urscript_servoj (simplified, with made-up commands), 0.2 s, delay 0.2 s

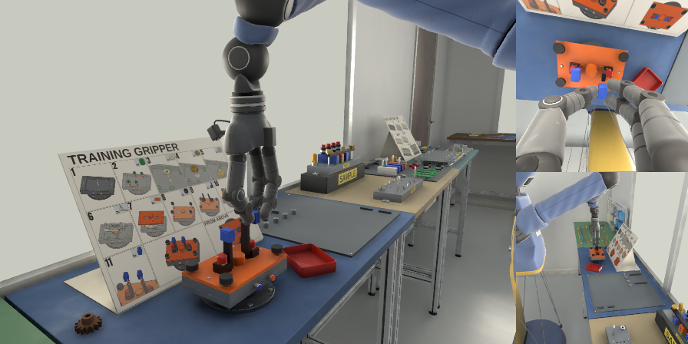R joints 119 3 -107 114 -67 21 -73, 562 157 153, 1 -6 -100, 6 -100 6, 9, tips 0 -16 176, 15 16 178, -15 14 178. Torso joints 664. Base. Camera 185 646 342, 59 -79 -19, -80 -60 -1
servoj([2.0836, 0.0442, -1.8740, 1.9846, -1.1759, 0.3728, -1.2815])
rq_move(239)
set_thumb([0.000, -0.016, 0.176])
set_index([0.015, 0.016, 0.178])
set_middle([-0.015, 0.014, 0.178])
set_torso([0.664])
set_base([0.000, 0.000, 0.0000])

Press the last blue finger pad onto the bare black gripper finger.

servoj([2.0798, 0.0480, -1.8811, 1.9689, -1.1749, 0.3768, -1.3048])
rq_move(255)
set_thumb([0.000, -0.009, 0.174])
set_index([0.015, 0.011, 0.176])
set_middle([-0.015, 0.008, 0.176])
set_base([0.000, 0.000, -0.0003])
